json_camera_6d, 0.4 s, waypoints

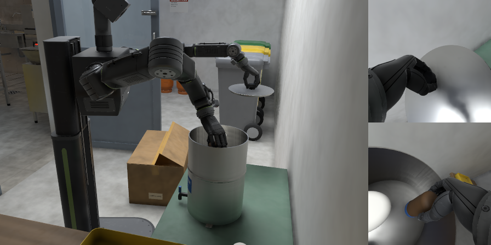R 113 90 1120, -2 93 37, 56 32 -76, 56, tips 13 5 105, 18 74 106, 3 73 106, -11 73 102, -23 75 92. L 335 -179 1573, -1 94 35, -97 -10 23, 17, tips 12 -24 104, 17 -55 105, 3 -53 104, -10 -49 102, -23 -51 92. Base. Camera 772, 1 -94 -35
{"right": {"position": [0.113, 0.090, 1.120], "rotation": [0.828, -0.191, 0.528, 0.561, 0.321, -0.763], "gripper": 0.056, "thumb": [0.013, 0.005, 0.105], "index": [0.018, 0.074, 0.106], "middle": [0.003, 0.073, 0.106], "ring": [-0.011, 0.073, 0.102], "little": [-0.023, 0.075, 0.092]}, "left": {"position": [0.335, -0.179, 1.573], "rotation": [-0.247, 0.336, -0.909, -0.969, -0.095, 0.229], "gripper": 0.017, "thumb": [0.012, -0.024, 0.104], "index": [0.017, -0.055, 0.105], "middle": [0.003, -0.053, 0.104], "ring": [-0.010, -0.049, 0.102], "little": [-0.023, -0.051, 0.092]}, "base": [0.000, 0.000, 0.000]}

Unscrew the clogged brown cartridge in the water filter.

{"right": {"position": [0.114, 0.089, 1.118], "rotation": [0.949, -0.099, 0.300, 0.315, 0.338, -0.887], "gripper": 0.055, "thumb": [0.012, 0.005, 0.105], "index": [0.018, 0.074, 0.106], "middle": [0.003, 0.073, 0.106], "ring": [-0.011, 0.073, 0.102], "little": [-0.023, 0.075, 0.092]}, "left": {"position": [0.334, -0.181, 1.572], "rotation": [-0.248, 0.336, -0.909, -0.969, -0.095, 0.229], "gripper": 0.003, "thumb": [0.014, -0.043, 0.098], "index": [0.017, -0.041, 0.101], "middle": [0.004, -0.049, 0.103], "ring": [-0.010, -0.049, 0.102], "little": [-0.023, -0.051, 0.092]}, "base": [0.000, 0.000, -0.001]}
